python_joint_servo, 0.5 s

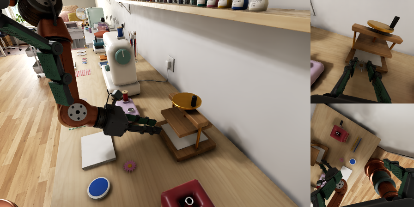R joints 99 6 -100 46 -66 74 -125, 561 173 345, 0 0 -100, 0 -100 0, 138. L joints 33 52 -90 78 -8 -71 -40, 567 526 73, 59 64 -50, 73 -68 0, 36. Torso joints 590. Camera 764 120 475, -34 76 -56, 92 40 -2
right.servo_j([1.732, 0.098, -1.738, 0.810, -1.157, 1.283, -2.175])
right.gripper.move(0.138)
left.servo_j([0.580, 0.911, -1.573, 1.355, -0.142, -1.232, -0.701])
left.gripper.move(0.036)
torso.move(0.590)

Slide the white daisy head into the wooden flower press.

right.servo_j([1.732, 0.098, -1.738, 0.809, -1.157, 1.283, -2.175])
left.servo_j([0.582, 0.916, -1.575, 1.335, -0.149, -1.200, -0.699])
left.gripper.move(0.035)
